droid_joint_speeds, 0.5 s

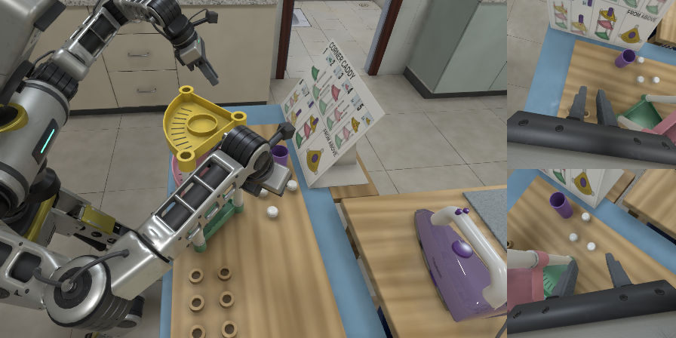R joints 98 30 -77 74 -83 79 -9, 581 -93 204, 28 40 -87, 82 -58 -1, 48. L joints 129 59 -100 113 -88 88 58, 459 252 256, 50 4 -87, 8 -100 0, 18. Torso joints 303. Camera 495 -547 726, 8 69 -72, 100 -7 4

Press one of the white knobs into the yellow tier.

[-0.33, -0.19, -0.10, -0.16, -0.15, -0.34, -0.17, 0.53, 0.00, 0.00, 0.00, 0.00, 0.00, 0.00, 0.00, 0.83, 0.000]
